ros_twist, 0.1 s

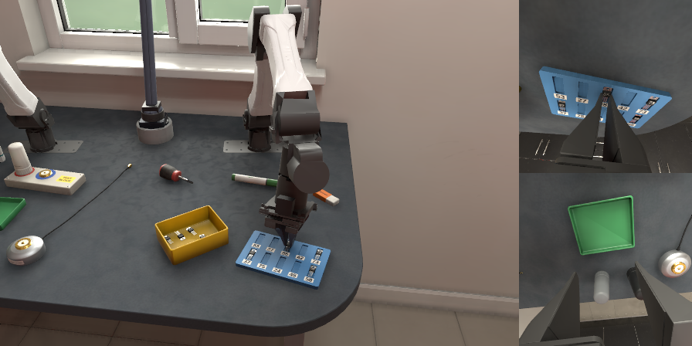R 398 -295 941, -3 2 -100, 5 100 2, 75. L 469 355 841, 30 -13 -95, 36 93 -1, 9. Camera 1076 289 1394, -84 1 -55, 1 100 0

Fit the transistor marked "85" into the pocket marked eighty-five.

right_twist: {linear: {x: 0.000, y: 0.000, z: 0.000}, angular: {x: 0.00, y: 0.00, z: 0.00}}
right_gripper: {position: 0.075}
left_twist: {linear: {x: 0.000, y: 0.000, z: 0.000}, angular: {x: 0.00, y: 0.00, z: 0.00}}
left_gripper: {position: 0.024}
